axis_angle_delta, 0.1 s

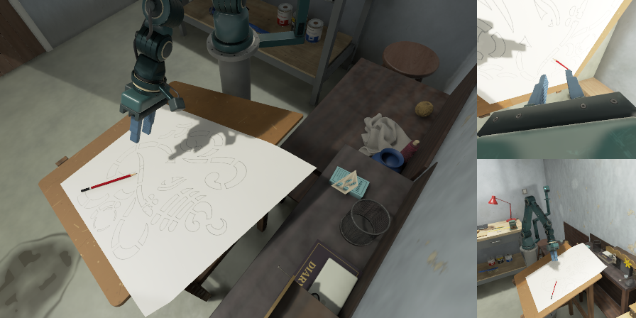R 403 -244 969, 26 -40 -88, 82 -39 42, 35. Camera 819 -18 1478, -53 0 -85, 8 100 -5

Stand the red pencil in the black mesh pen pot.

position: 0.6 -3.7 -2.3; rotation: -0.65 0.35 0.67 9.6
